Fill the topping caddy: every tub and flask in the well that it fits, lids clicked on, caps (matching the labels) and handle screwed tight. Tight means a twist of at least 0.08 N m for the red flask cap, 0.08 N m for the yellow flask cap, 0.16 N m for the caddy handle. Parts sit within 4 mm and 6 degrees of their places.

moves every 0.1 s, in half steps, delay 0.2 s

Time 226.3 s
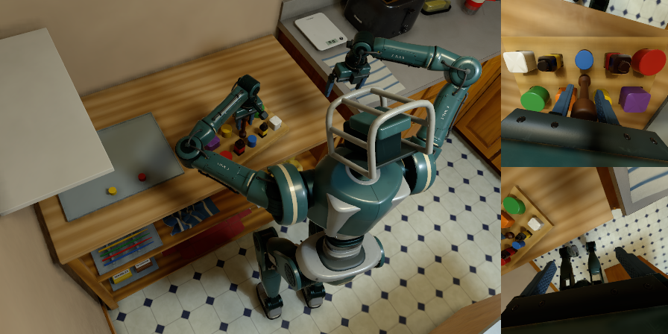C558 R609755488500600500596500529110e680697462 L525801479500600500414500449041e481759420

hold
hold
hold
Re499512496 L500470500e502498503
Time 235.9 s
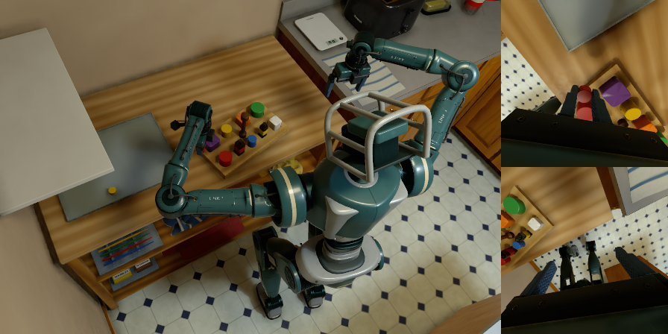C558 R609755488500600500596500529110e679700461 L489798447499600500517500599025e471756376

L573480525500464500500
L571482526501464497500
L571484526501464497500
L569490525500464500500
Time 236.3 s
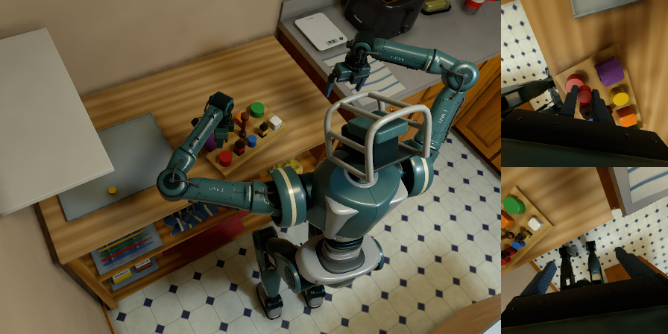C558 R609755488500600500596500529110e679700461 L505793453499600499489501599025e471753388

L558504521500474500500e513484550
L545518515502488499500
L523514508502496499500
L507506503
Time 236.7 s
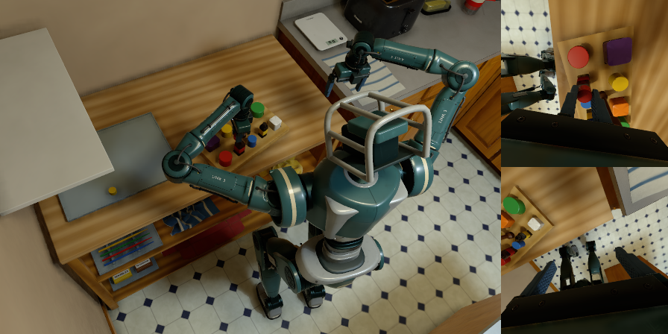C558 R609755488500600500596500529110e679700461 L519792459499600499465500594025e474750401

hold
hold
hold
L497504499
L497510499
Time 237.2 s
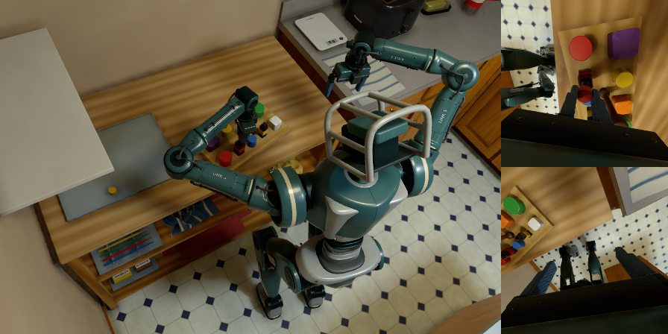C558 R609755488500600500596500529110e679700461 L523794460500600500464500593025e474750403

L498512501
L498512501
L497510502
L498510501
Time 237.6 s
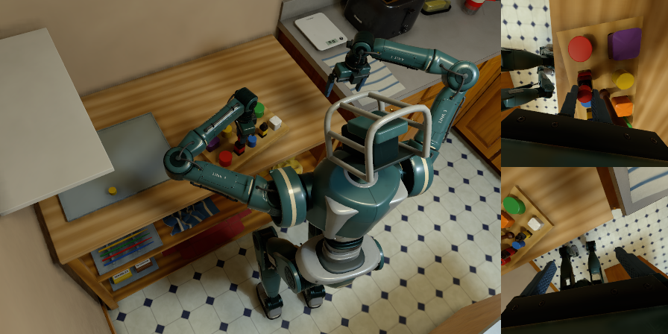C558 R609755488500600500596500529110e679700461 L522796460500600500464500593025e474751403

L500512500
L500512500
L500510500
L500510500
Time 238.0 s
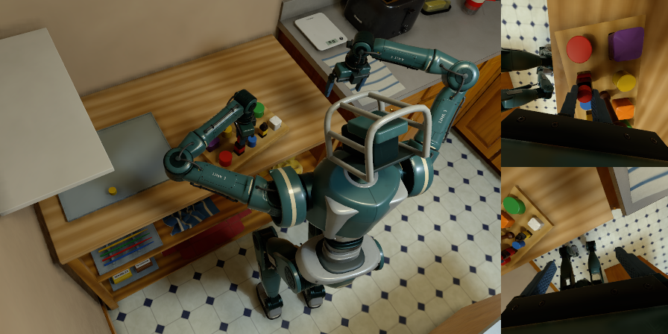C558 R609755488500600500596500529110e679700461 L522798460500600500464500593025e474752403

L500510500
L500500500
hold
hold
